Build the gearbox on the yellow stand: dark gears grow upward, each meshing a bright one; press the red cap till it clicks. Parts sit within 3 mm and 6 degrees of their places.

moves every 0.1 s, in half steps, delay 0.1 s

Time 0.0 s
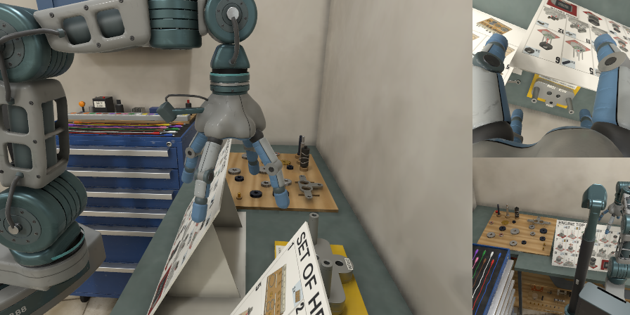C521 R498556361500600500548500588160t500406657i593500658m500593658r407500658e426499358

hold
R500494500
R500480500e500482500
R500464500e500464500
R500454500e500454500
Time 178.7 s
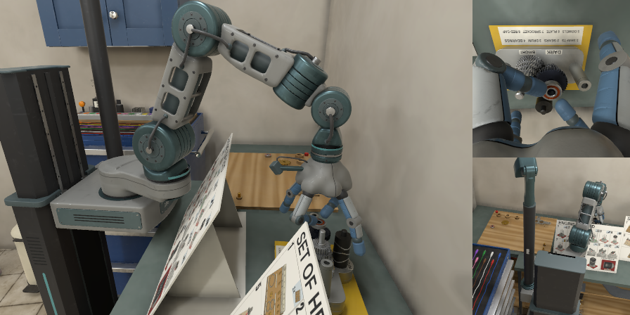C521 R544591383500600500578500562027t500477627i598500656m500523628r403500656e484493404

Rt500499500i516500490r485500492
Rt500499500i521500487r482500489
Rt500505500i518500487m500495500r481500486
R500502500t500505500
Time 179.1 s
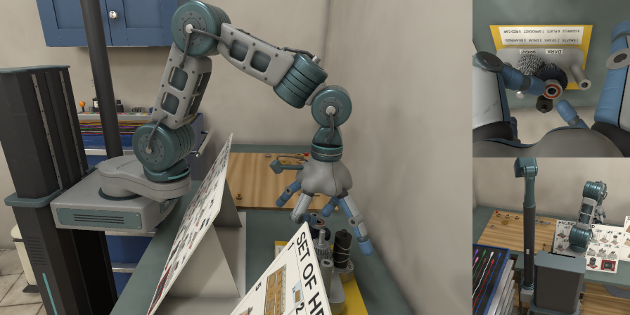C521 R544591383500600500578500562027t500477627i618500644m500523628r384500645e484493404

Rt500505500m500495500
R500504500t500501500m500499500r497500497
R500504500t500503497i499500500m500495496r502500502
R500506500t500501500i501500499m500499500r500500499
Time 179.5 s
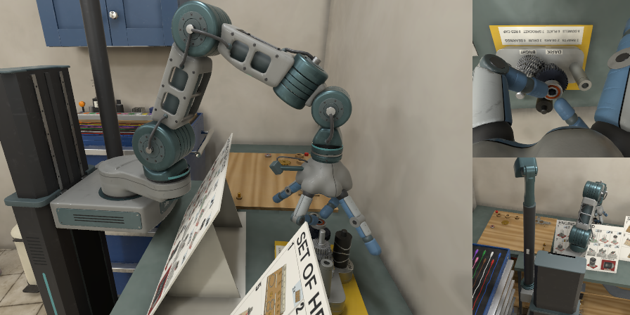C521 R544592383500600500578500562018t500482627i623500639m500519627r376500638e484493404

R500510500t500503498i498500501m500495496r503500502
R500514500t500505496i494500505m500492494r506500505
R500518500t500499501i501500499m500501501r498500499
R500522500t500499502i501500500m500500501r499500500
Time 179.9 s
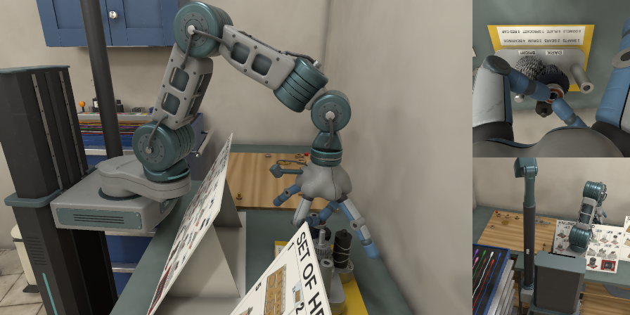C521 R544594383500600500578500562007t500487623i620500642m500512622r380500642e485493403

R500524502t500496506i504500496m500505507r496500496
R500530502t500496507m500506508
R500532502t500495507m500507509
R500532502t500494508m500508510
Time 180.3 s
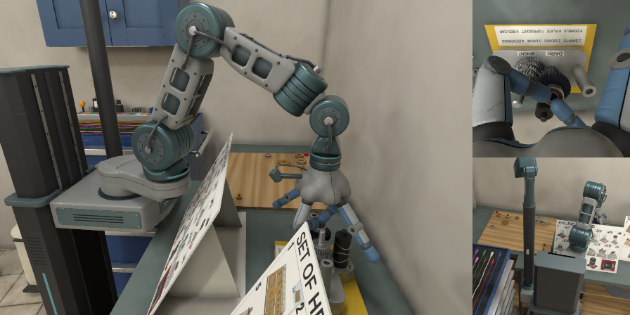C521 R544596383501600500578499562007t500486623i624500638m500512621r376500638e486494403

R498532502t500493510m500509512
Rm500511513
Rt500492511m500512514
Rt500491512m500513515
Rt500490513m500514516
R500530502t500482514m500523517
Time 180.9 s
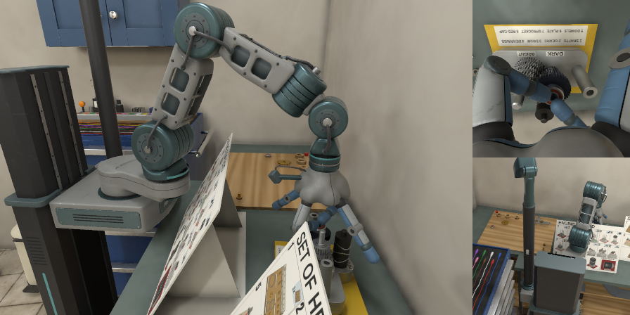C521 R544596383502600500578499562007t500486623i624500638m500512621r376500638e486494403

R500520502t500475513m500530516
R500506502t500472513m500533515
R498484502t500475511m500531513
R500450508t500501497m500501498
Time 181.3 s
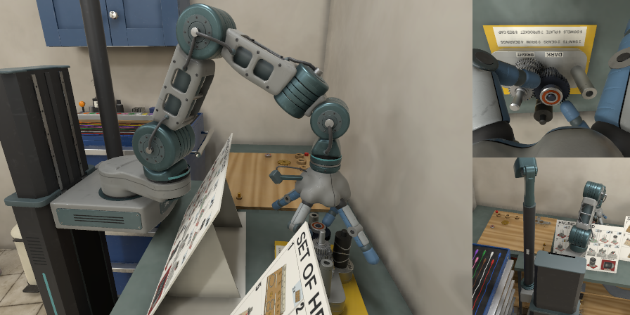C521 R545595383500600500578500562063t500460635i624500638m500542636r376500638e485494404

R495448527t500512493m500487492
R497470547500498500500t500513493m500484492
R498494574500496500500t500507496m500490494
R496508595500494500500m500495497
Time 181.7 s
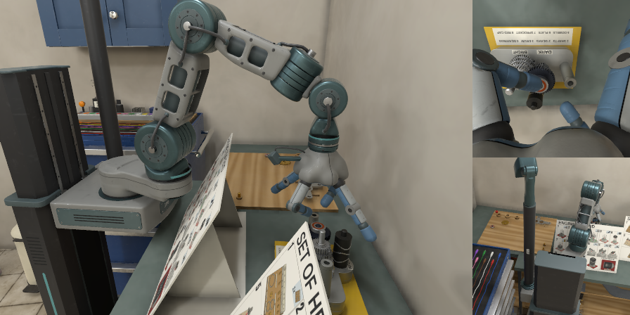C521 R544588393501600500577499563038t500472628i624500638m500529629r376500638e481491409

R495514607500494502500
R495516611500494500500
R495516611500492500500
R496516613500492500500
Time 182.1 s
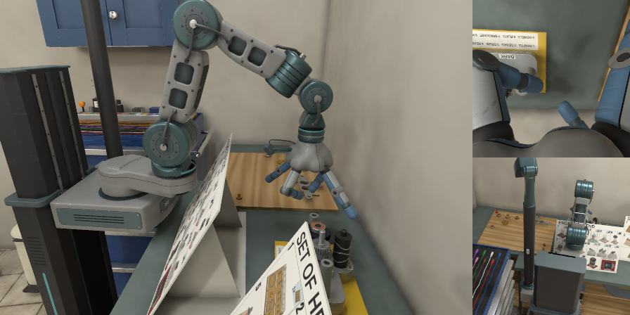C521 R543591416501600499574500567035t500473628i624500638m500527628r376500638e481490419

R496516613502492500500
R495516611502490500500
R495516611500490502500
R495518611500490502500
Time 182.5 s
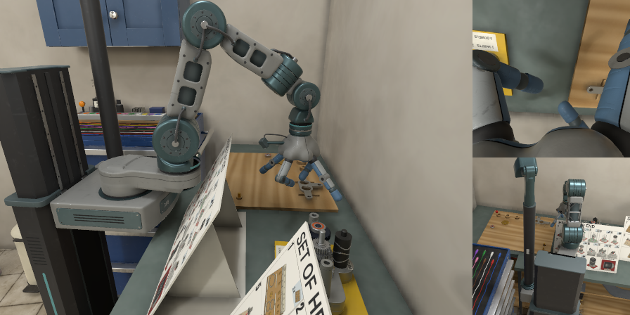C521 R542595440500600500570500572035t500473628i624500638m500527627r376500638e483490430

R495516611502490500500
R493516611502490500500
R493516611500490500500
R495516611500488500500
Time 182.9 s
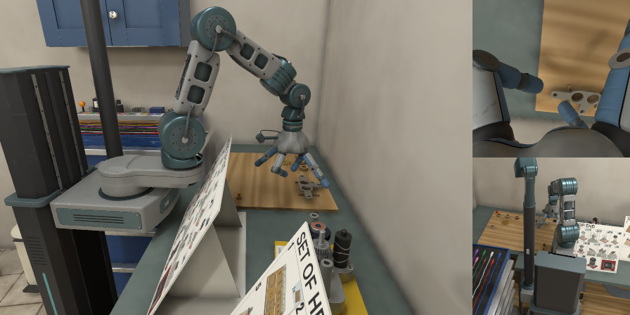C521 R541598464500600500564501577035t500473628i624500638m500527627r376500638e487492443

R495516611502488498500
R495516609502490500500
R495516611500490500500
R495516611500490500500
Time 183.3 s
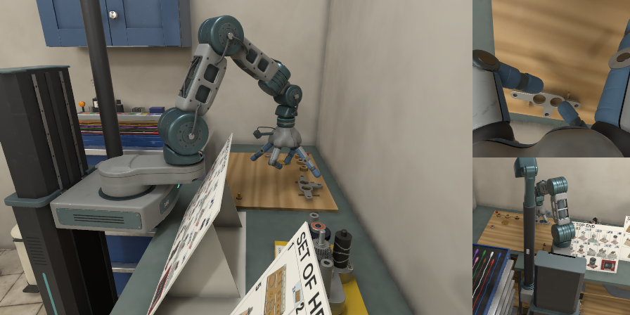C521 R541602488500600500558500582035t500473628i624500638m500527627r376500638e491495457

R493516611502490500500
R495516611502490500500
R495516611502490498500
R495516611502490498500
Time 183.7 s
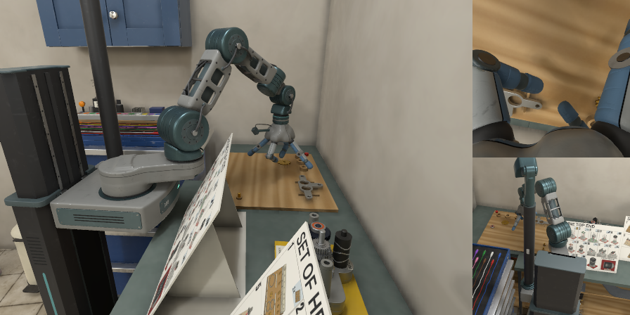C521 R540605512500600500552500586035t500473628i624500638m500527627r376500638e494501473

R495516609502490500500
R495516611500490500500
R495516611500492500500
R493516611502494500500
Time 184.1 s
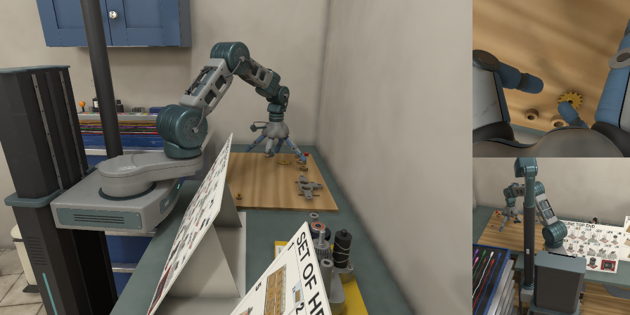C521 R539609536500600499546501589035t500473628i624500638m500527627r376500638e495511489

R495516609502494498500
R497516607502494498500
R497516596502494498500
R497516580502496500500
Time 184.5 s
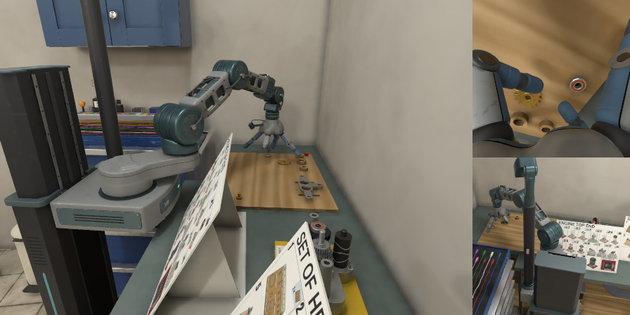C521 R538612558500600499542501591035t500473628i624500638m500527627r376500638e494526505

R500516553502498500500
R500514529
R500508512
hold
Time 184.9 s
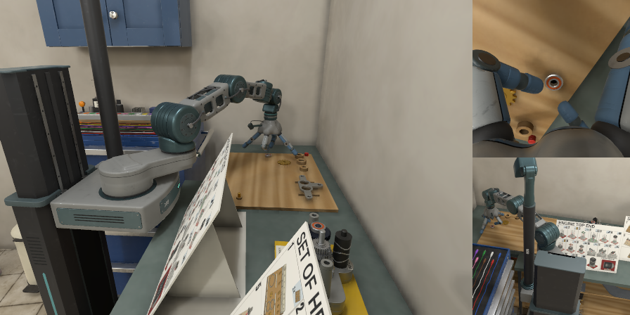C521 R538615566500600500541500591035t500473628i624500638m500527627r376500638e494535511

hold
hold
R500510500
R498522502
R496530503
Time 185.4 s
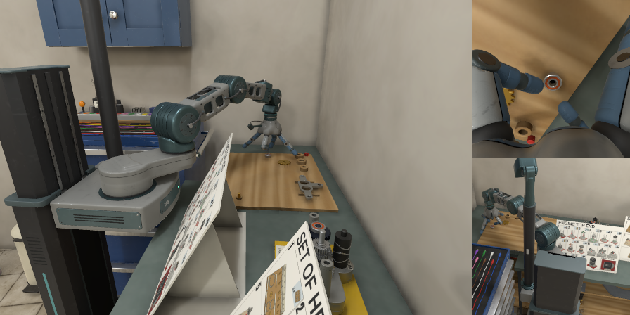C521 R538617566500600500541500591035t500473628i624500638m500527627r376500638e494536511

R496528501
R498520500
R500510500
R500504500
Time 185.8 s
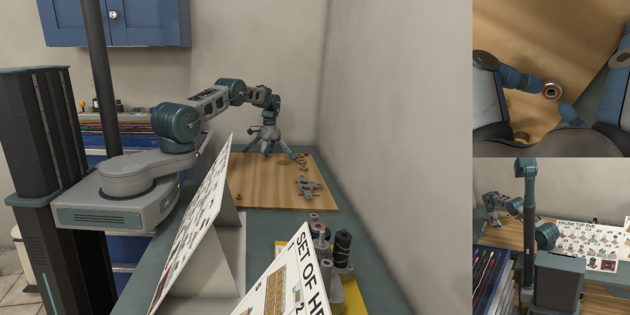C521 R537622567500600500541500591035t500473628i624500638m500527627r376500638e494538512

hold
hold
R500506500t500505500m500495500
R500508500
R500508500t500505500m500495500
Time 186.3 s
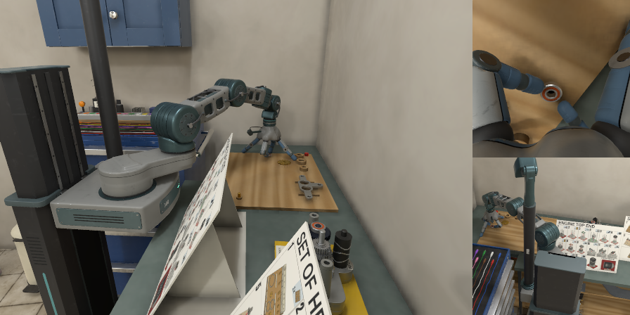C521 R537622567500600500541500591029t500476628i625500637m500524627r375500637e494538512

Rt500505500m500495500
Rt500505500m500495500
Rt500505500m500495500
Rt500501498m500498498
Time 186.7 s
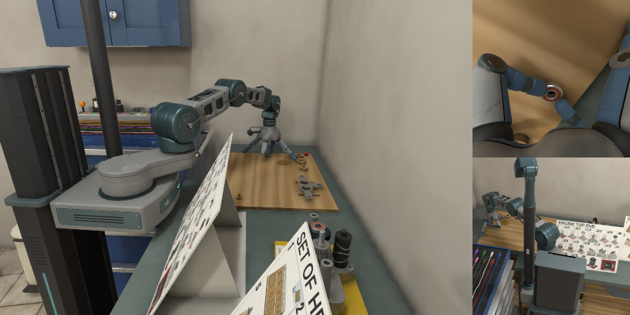C521 R537622567500600500541500591022t500480629i625500637m500521628r375500637e494538512

Rt500502497i496500504m500496496r504500503
Rt500503496i494500505m500495495r506500505
R500504498i493500507
R499492496t500504497m500494496
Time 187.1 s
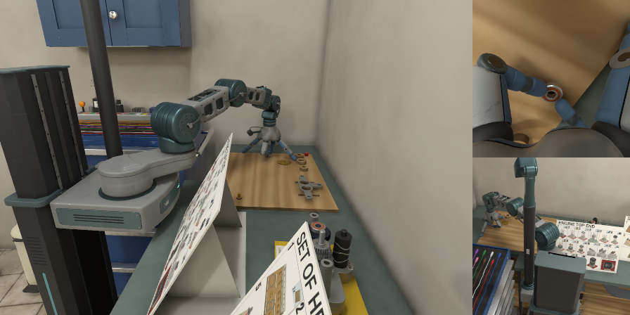C521 R537622567500600500541500591022t500480628i625500637m500521628r375500637e494538512

R500476492
R502458477t500505497i493500506m500493495r507500506
R502446461i494500505m500492494r507500505
R504452430500502500500t500505496i495500504m500492493r507500505
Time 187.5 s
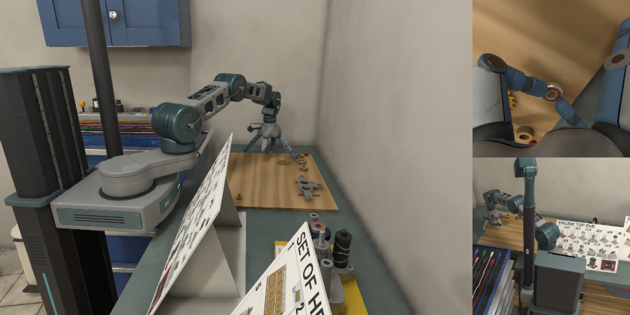C521 R537615562500600500541500591022t500480628i617500644m500521628r383500643e494529508

R504466405500504500500i496500503m500491493r507500505
R505476389500506500500t500506495i497500502m500491492r506500504
R504480387498508500500i497500502m500490491r506500504
R502482387498508502500i495500503r507500504
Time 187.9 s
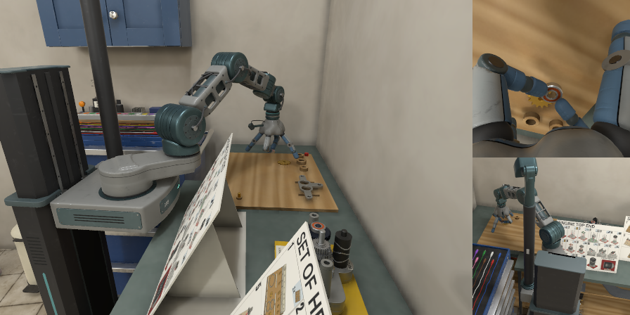C521 R538609540501600501545499589022t500480628i612500648m500521628r390500649e494512492

R502482387498506502500i494500504r506500504
R504480385498508502500i493500504r506500504
R504480385498508502500i494500504r505500503
R504482387498508500500i495500503r507500504
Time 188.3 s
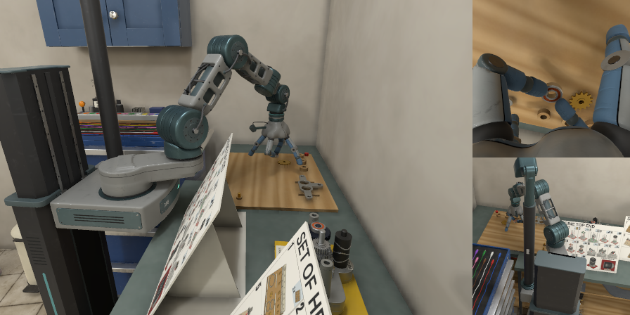C521 R539605516500600501550499587022t500480628i605500652m500521628r397500653e493502475

R505482389498510500500
R504482387500510502500
R504480387500510502500
R504480387498510500500e487480423
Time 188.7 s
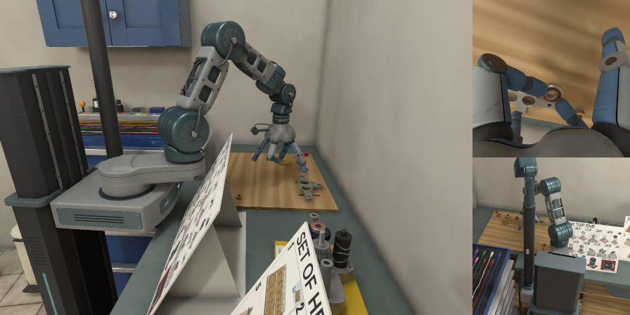C521 R539601492501600501556499583022t500480628i603500654m500521628r402500656e490495458

R505482389498510500500e485484425
R504482387498510500500
R504482387498510502500
R505480389500510502500
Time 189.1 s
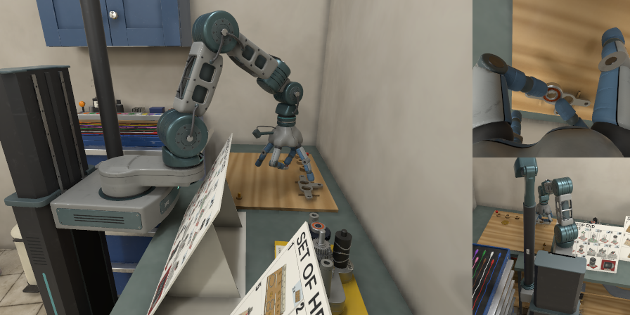C521 R540597468501600500562500579022t500480628i603500654m500521628r402500656e486491443

R504480387500510500500
R504482387498510500500
R505482389498510500500
R507482389500510500500
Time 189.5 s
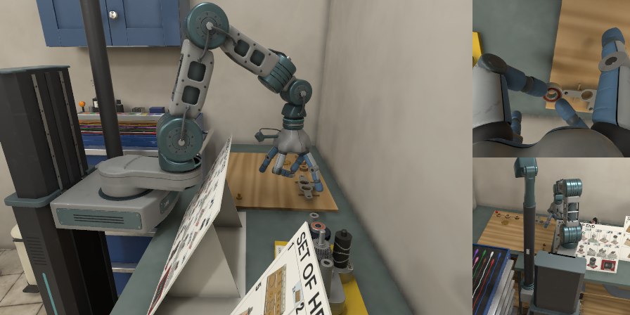C521 R541593444500600500567500574022t500480628i603500654m500521628r402500656e481489430

R504480387500508500500
R504480387498508500500
R505482389498510500500
R505482389500508500500
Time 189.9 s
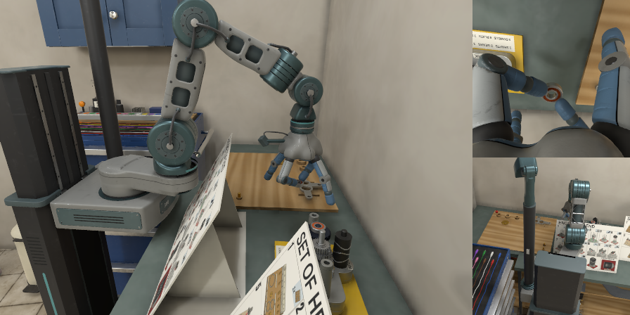C521 R542589420501600500572500570022t500480628i603500654m500521628r402500656e478489420

R504482387500508500500
R504484387498508500500
R505488389498508500500t500506496i499500500m500489490
R505492389500506500500
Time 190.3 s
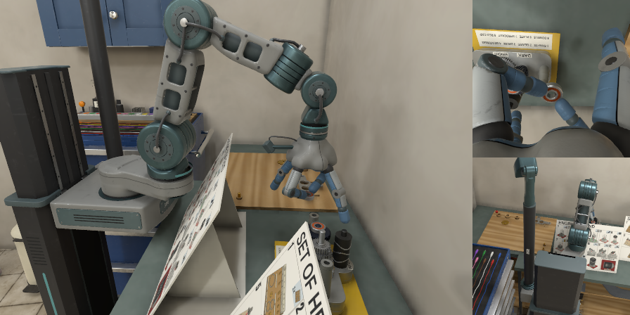C521 R542585396500600500576500566022t500480628i602500654m500521628r402500656e478490410

R505496393500506500500
R504500407i497500501
R504502426498504500500t500506495i496500502
R502506451
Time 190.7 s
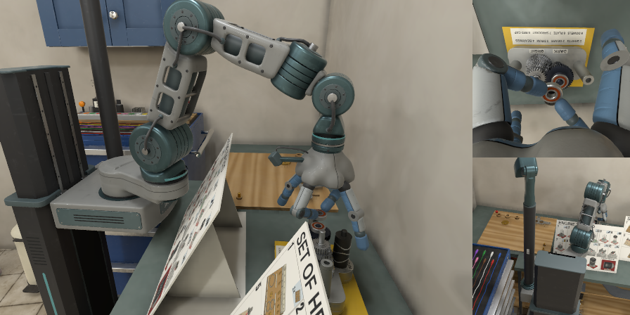C521 R543585376500600500578500563022t500480628i600500655m500521628r402500656e481493400

R500510471
R500508488
hold
hold
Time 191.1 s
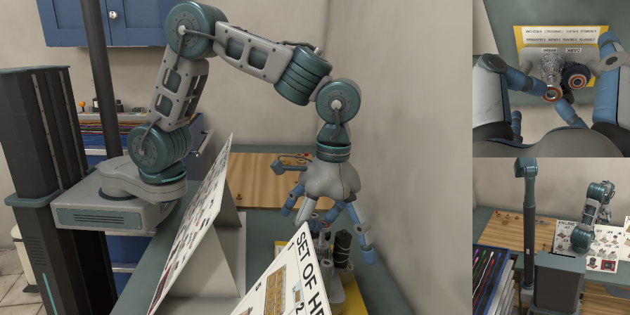C521 R543587372500600500578500563022t500480628i598500656m500521628r402500656e482493398

R500498502500500498500
hold
hold
R502504502
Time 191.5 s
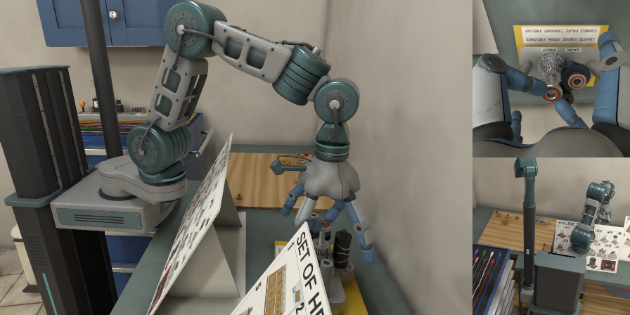C521 R543587372501600500578500563022t500480628i598500656m500521628r402500656e482493399

R502508502
R500510502
R500510500
R500510500
